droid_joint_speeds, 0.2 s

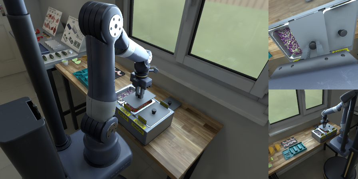R joints -16 12 109 0 59 16, 363 85 1026, -1 -1 -100, 0 -100 1, 22. Torso joints 531. Base. Camera -154 -382 1565, 58 57 -59, 73 -68 6

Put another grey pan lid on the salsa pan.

[0.01, 0.11, 0.12, 0.00, -0.23, 0.00, 1.00, 0.000, 0.000, 0.000, 0.00]
